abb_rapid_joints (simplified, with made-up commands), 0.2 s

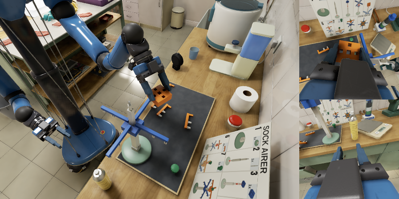R joints -4 -11 127 20 -43 -19, 554 -128 1153, 92 30 -26, 32 -95 0, 45. L joints 3 59 84 6 -99 -5, 785 233 1385, 70 -7 -71, -9 -100 1, 66. Torso joints 806. Base. Camera 1063 -72 1832, -48 44 -76, 68 73 0
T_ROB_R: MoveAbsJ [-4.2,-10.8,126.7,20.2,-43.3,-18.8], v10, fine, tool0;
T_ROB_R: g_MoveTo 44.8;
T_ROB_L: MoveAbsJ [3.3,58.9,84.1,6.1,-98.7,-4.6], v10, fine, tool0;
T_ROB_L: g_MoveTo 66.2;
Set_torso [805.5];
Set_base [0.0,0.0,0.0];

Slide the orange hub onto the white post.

T_ROB_L: MoveAbsJ [0.9,63.5,83.3,9.5,-102.5,-6.5], v400, fine, tool0;
T_ROB_L: g_MoveTo 53.5;
Set_base [-0.1,0.0,0.0];
